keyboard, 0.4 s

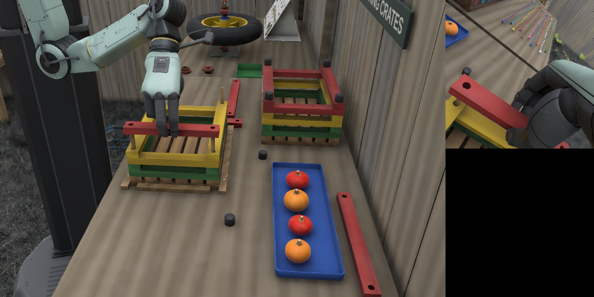R -117 467 875, 0 100 0, -8 0 -100, 24, tips 19 33 148, 30 76 150, 8 77 150, -14 52 67. Base. Camera 1483, 0 52 86, 100 0 0

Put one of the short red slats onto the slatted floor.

> a1 f26 x15
